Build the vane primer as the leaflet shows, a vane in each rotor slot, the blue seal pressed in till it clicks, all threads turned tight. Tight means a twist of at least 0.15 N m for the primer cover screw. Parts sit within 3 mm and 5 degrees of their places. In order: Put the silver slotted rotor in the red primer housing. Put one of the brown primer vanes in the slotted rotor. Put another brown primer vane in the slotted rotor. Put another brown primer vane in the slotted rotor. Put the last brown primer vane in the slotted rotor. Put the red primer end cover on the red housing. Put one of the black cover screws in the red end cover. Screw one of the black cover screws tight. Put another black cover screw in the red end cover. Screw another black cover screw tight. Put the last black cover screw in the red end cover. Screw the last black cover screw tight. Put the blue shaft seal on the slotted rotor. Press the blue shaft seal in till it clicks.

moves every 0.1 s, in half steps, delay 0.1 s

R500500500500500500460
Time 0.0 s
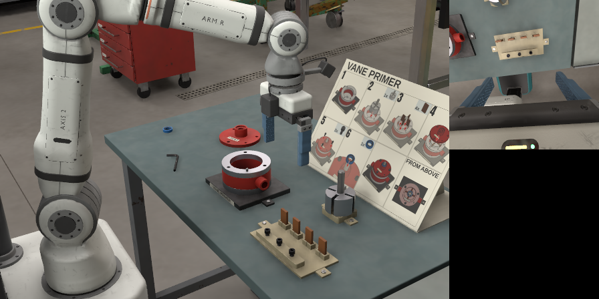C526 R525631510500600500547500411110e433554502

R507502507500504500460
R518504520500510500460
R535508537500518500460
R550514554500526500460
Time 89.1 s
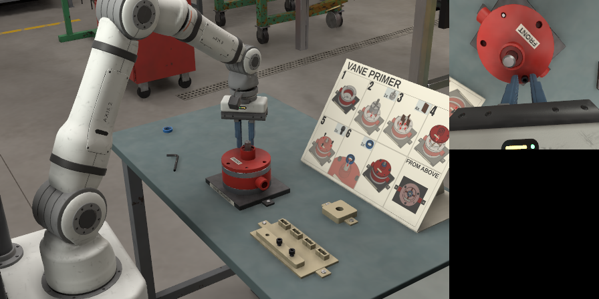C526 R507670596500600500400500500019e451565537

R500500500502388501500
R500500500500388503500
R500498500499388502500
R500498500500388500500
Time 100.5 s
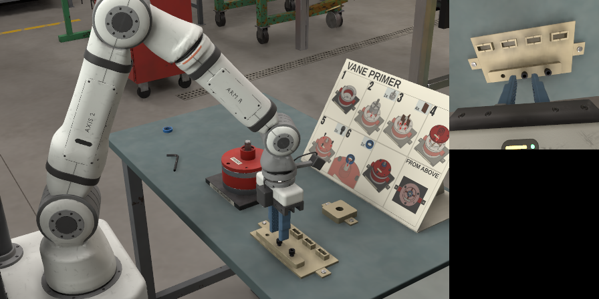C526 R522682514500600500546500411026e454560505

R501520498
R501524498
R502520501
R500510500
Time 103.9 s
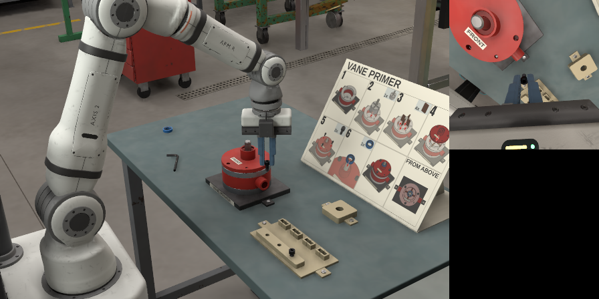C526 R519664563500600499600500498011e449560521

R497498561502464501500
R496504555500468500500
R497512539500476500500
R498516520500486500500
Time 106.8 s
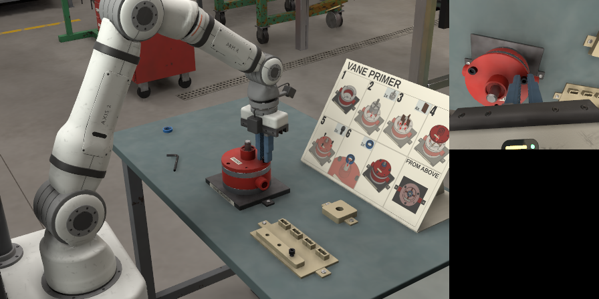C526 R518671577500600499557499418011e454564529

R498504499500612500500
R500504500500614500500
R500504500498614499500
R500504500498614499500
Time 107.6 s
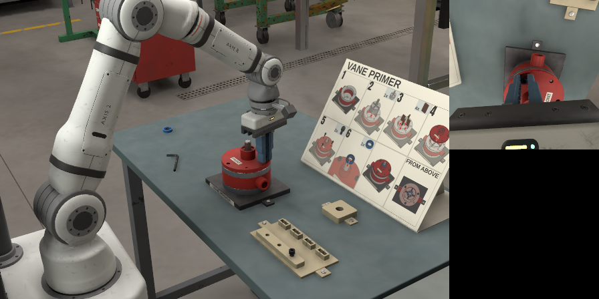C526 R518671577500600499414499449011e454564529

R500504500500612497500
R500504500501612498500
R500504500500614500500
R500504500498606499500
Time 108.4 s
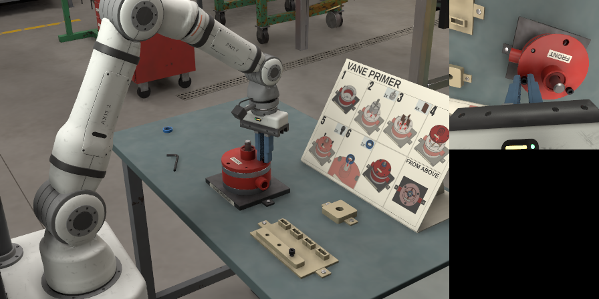C526 R518671577500600499422500563011e454564529

R500504500500500500510
R500504500500500500508
hold
R500500500
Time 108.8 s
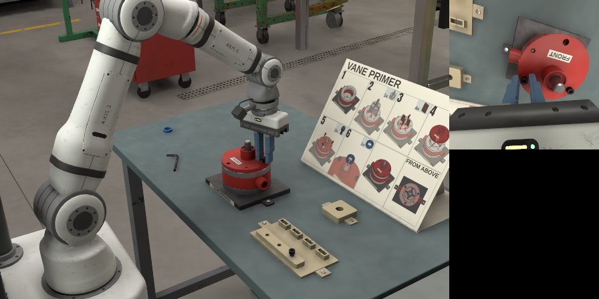C526 R518671577500600499423500563019e454564529

hold
R500496500
R500492500
R500490500501500498500
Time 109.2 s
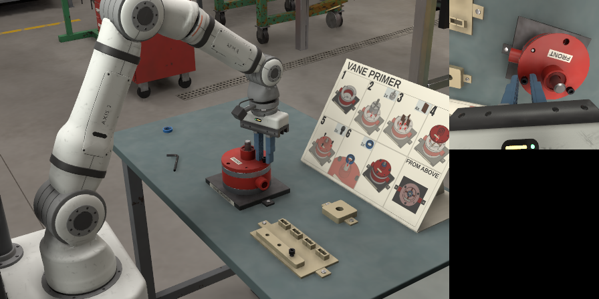C526 R518670577500600499423500563019e454564529

R500490500501492498500
R498494499500454500500
R500498500500412500500
R500500500500392500500
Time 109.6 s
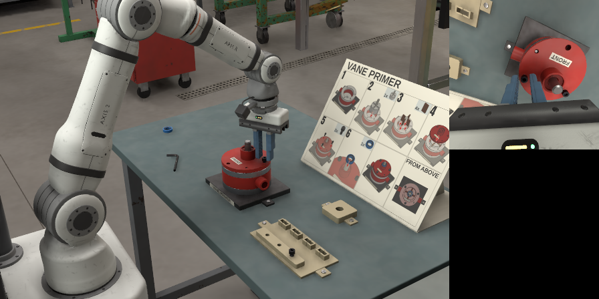C526 R518669577501600500406501535019e453563528

R500500500499388502500
R500500500499386502500
R500500500502386501500
R498500499502386501500
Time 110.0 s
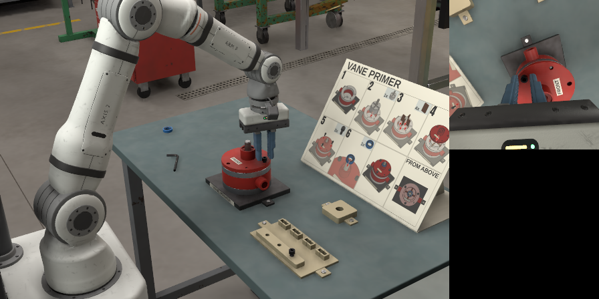C526 R518669577500600500411500455019e453563528

R498498499500386500500
R500500500499388502500
R500500500499388502500
R500500500500386500500
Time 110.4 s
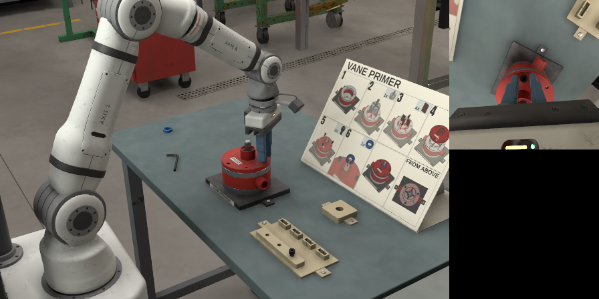C526 R518669577500600500473500404019e453563528

R500498500500386500500
R500500500500386500500
R500500500500388500500
R500500500500388500500
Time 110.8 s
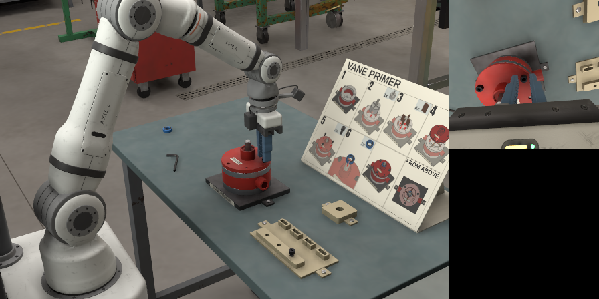C526 R518669577501600500553500415019e453563528

R500498500499386502500
R500500500499386502500
R500500500500386500500
R500500500500388500500
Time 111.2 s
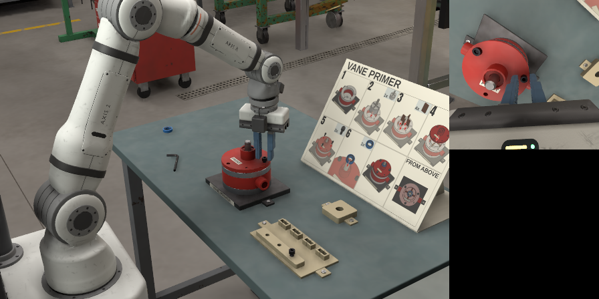C526 R518669577500600500598500482019e453563528

R500500500500388500500
R500500500500386500500
R498500499500386500500
R498498499500386500500
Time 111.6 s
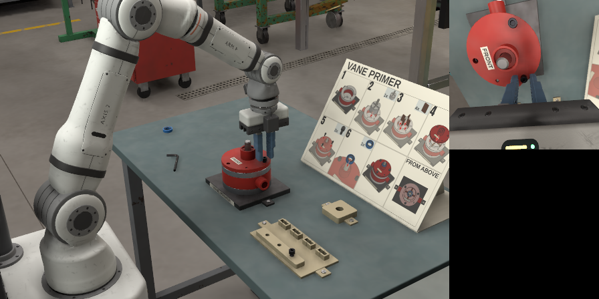C526 R518669577501600500579500561019e453563528

R500500500499388502500
R500500500499388502500
R500500500500386500500
R500498500502386501500
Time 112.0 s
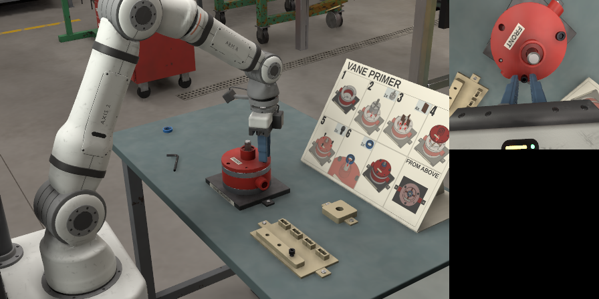C526 R518669577500600500509500600019e453563528

R500498500500394500500
R500500500500434500500
R500500500500474500500
hold
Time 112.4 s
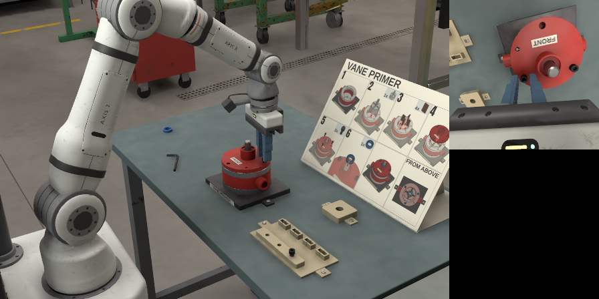C526 R518669577500600500459500591019e453563528

R500500500500500500481
hold
hold
hold
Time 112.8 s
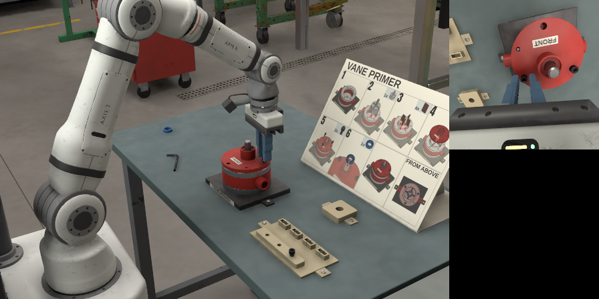C526 R518669577500600500459500591013e453563528

hold
hold
R500500500500508500500
R500500500500546500500
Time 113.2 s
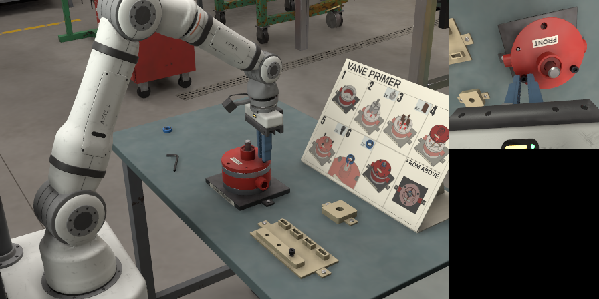C526 R518669577500600500461500592012e453563528

R500500500500588500500
R500500500501610498500
R500500500501614498500
R500500500500614500500
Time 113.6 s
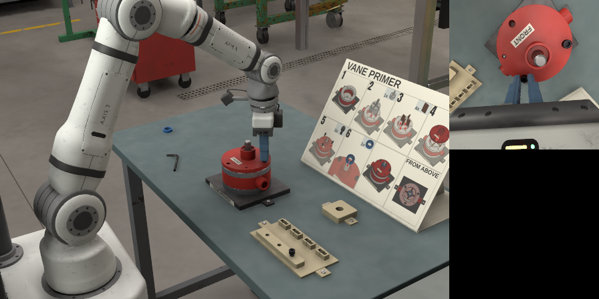C526 R518669577501600500532500595012e453563528

R500500500500614500500
R500500500500614500500
R500500500500612500500
R500500500500612500500
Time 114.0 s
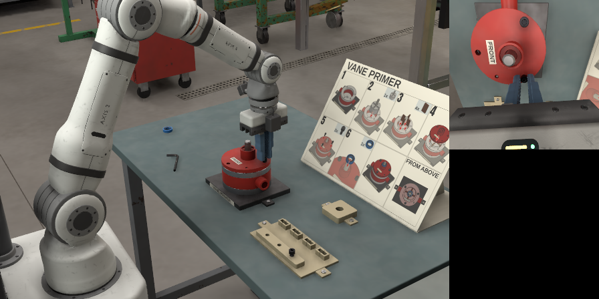C526 R518669577500600500591500541012e453563528

R500500500500614500500
R500500500500614500500
R500500500500614500500
R500500500498614499500
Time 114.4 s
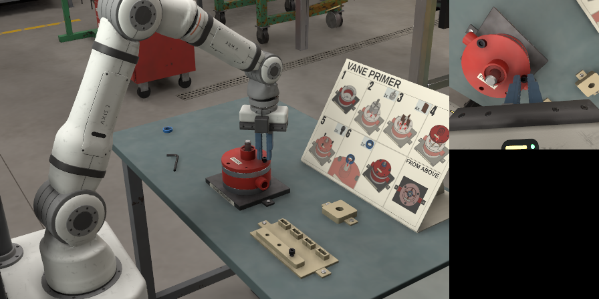C526 R518669577500600500591500460012e453563528

R500500500498614499500
R500500500501612498500
R500500500501612498500
R500500500500614500500
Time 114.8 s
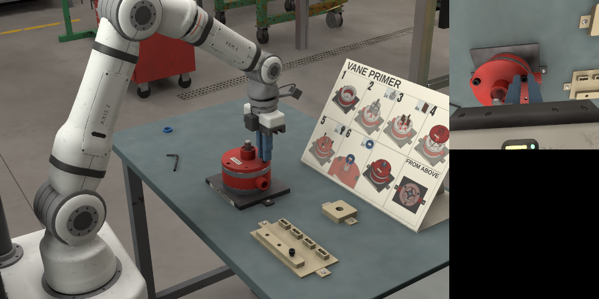C526 R518669577501600500532500405012e453563528

R500500500500614500500
R500500500500614500500
R500500500500614500500
R500500500500614500500
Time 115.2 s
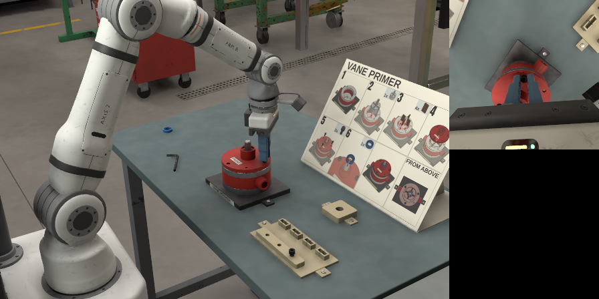C526 R518669577500600500451500413012e454563528

R500500500498614499500
R500500500498614499500
R500500500501612498500
R500500500501612498500
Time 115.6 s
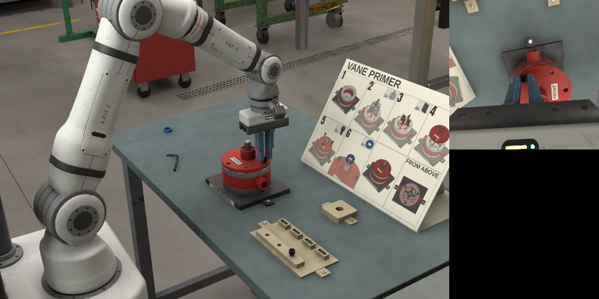C526 R518670577500600500403500477012e453563528

R500500500500614500500
R500500500500614500500
R500500500500606500500
R500500500500568500500
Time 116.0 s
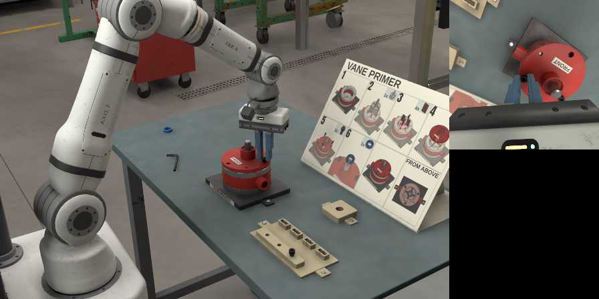C526 R518670577500600500417500555012e454563528

hold
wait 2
R500500500500500500510
R500500500500500500507
hold
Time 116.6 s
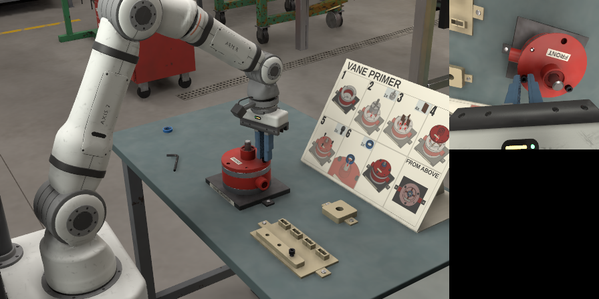C526 R518670577500600500423500564012e454563528

hold
R500500500500476500500
R500500500500432500500
R500500500500398500500
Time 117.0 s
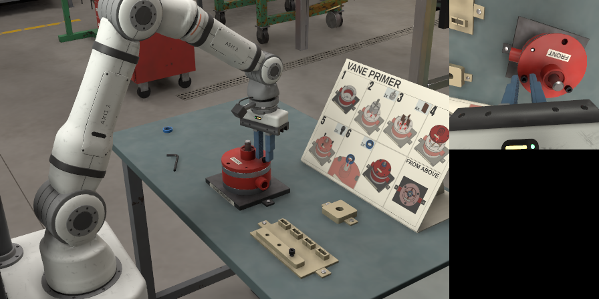C526 R518670577500600500416500554019e454563528

R500500500500388500500
R498498499500386500500
R498498499500386500500
R500500500500386500500
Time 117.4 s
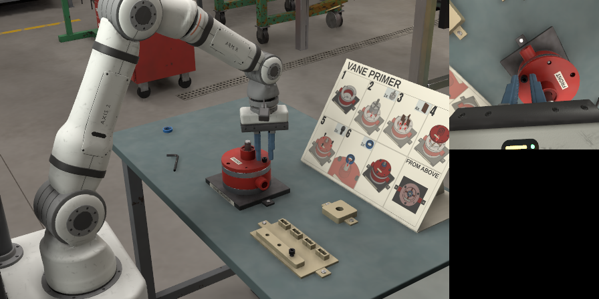C526 R518670577500600500403500475019e453563528

R500500500499386502500
R500500500499386502500
R500500500500388500500
R500500500500388500500
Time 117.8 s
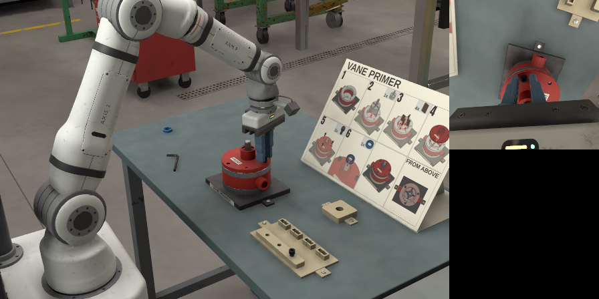C526 R518670577500600500453500412019e453563528

R501500498499386502500
R500500500499386502500
R500500500502386501500
R500498500502386501500
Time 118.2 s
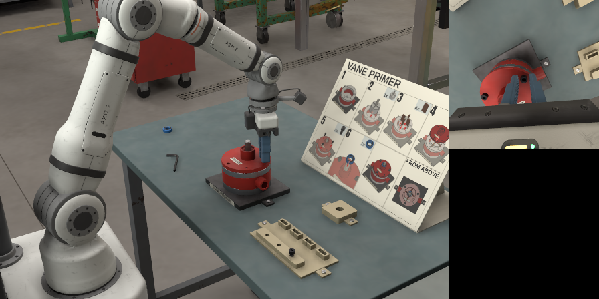C526 R518670577500600500534500406019e454563528

R501498498500388500500
R500500500500388500500
R497500500500386500500
R498500499500386500500
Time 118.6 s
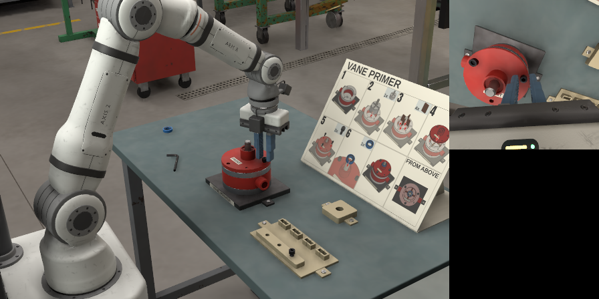C526 R518670577500600500592500461019e453563528

R500500500500386500500
R500500500500386500500
R500498500500386500500
R500498500500388500500
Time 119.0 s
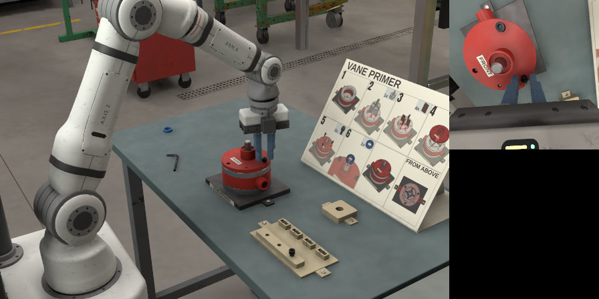C526 R518670577500600500590500543019e453563528

R500500500500388500500
R500500500500386500500
R500500500500386500500
R500500500500386500500
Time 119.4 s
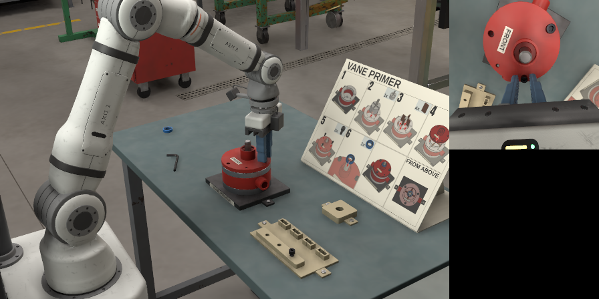C526 R518670577500600500529500596019e454563528

R500500500500386500500
R500500500500412500500
R498498499500456500500
hold
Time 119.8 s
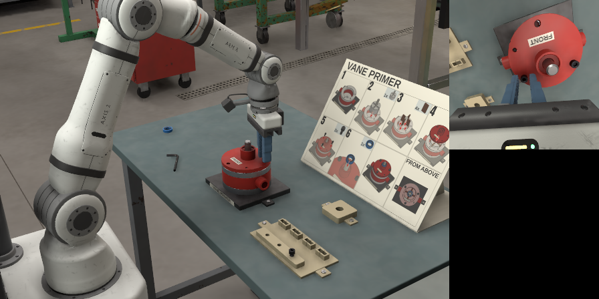C526 R518670577500600500461500592019e453563528

R500500500
R500500500500500500481
hold
hold
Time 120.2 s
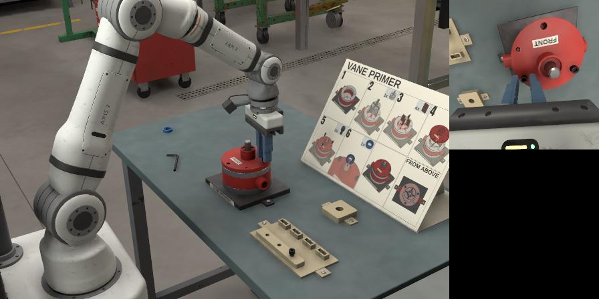C526 R518670577500600500459500591018e453563528

R500500500
hold
hold
R500500500500526500500
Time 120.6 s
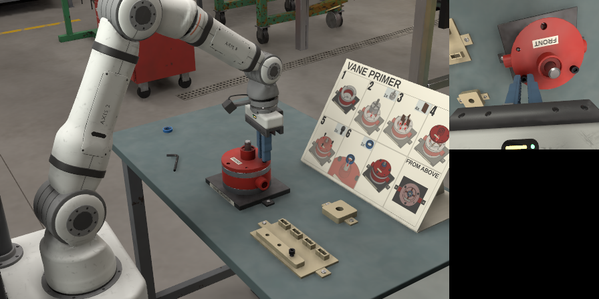C526 R518670577500600500459500591010e453563528

R500500500500570500500
R500500500500602500500
R500500500500612500500
R500500500498614499500
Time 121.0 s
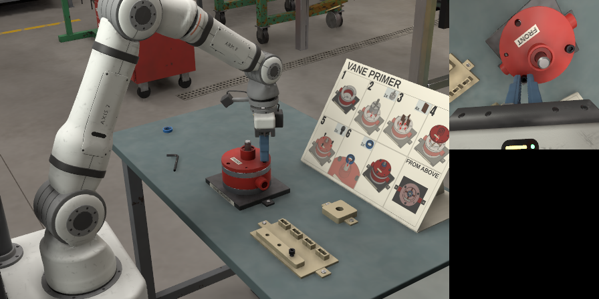C526 R518670577500600500522500598010e454563528

R501500498498614499500
R501500498501612498500
R501500498501612498500
R501500498500614500500
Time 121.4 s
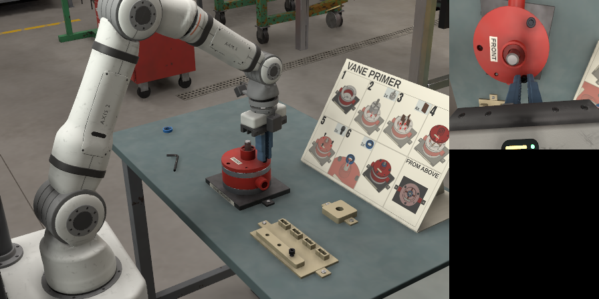C526 R518670577500600501587499550010e453563528

R501500498498614499500
R501500498498614499500
R501500498500614500500
R500500497500614500500
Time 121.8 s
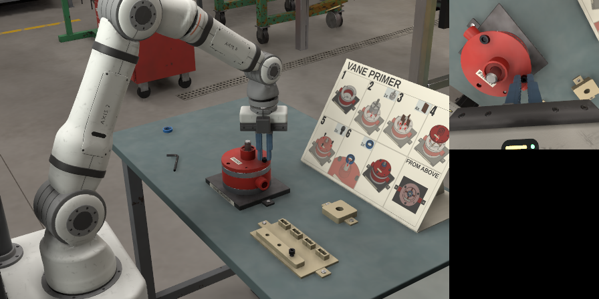C526 R518670577500600500595500469010e454563528

R498500499500612500500
R498500499500612500500
R498500499500614500500
R498500499500614500500
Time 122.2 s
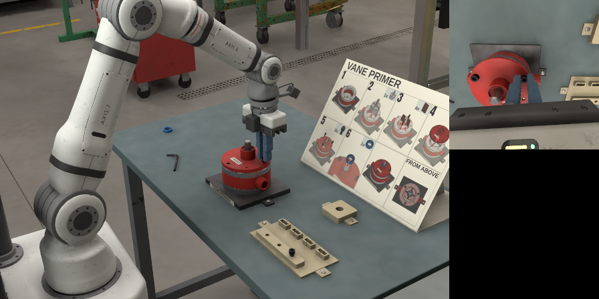C526 R518670577500600500551500414010e454563528

R498500499500614500500
R498500499500614500500
R498500499500614500500
R498500499498614499500
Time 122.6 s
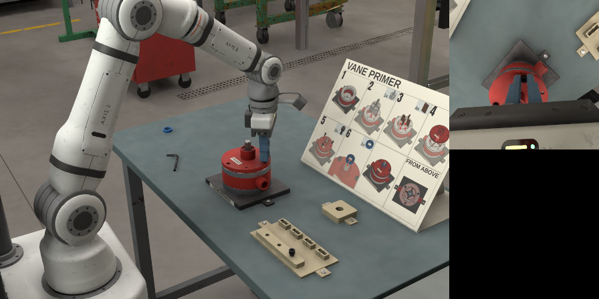C526 R518670577500600500460500408010e454563528

R500500500498612499500
R500500500500612500500
R500500500501614498500
R500500500501614498500
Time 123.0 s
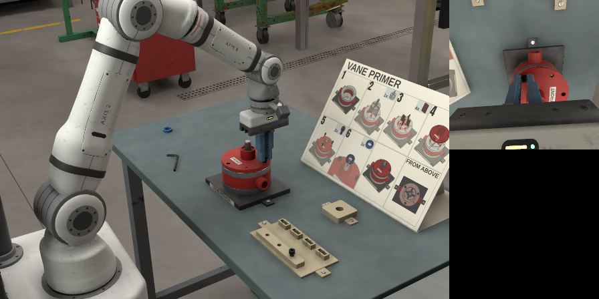C526 R518670577500600500405500468010e454563528

R500500500500614500500
R500500500500614500500
R500500500500614500500
R500500500500588500500
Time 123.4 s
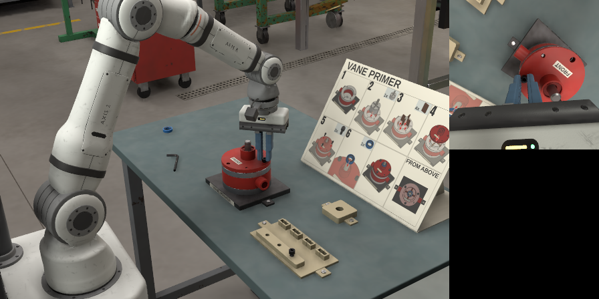C526 R518670577500600500413500548010e454564528

R500500500498544499500
hold
hold
hold
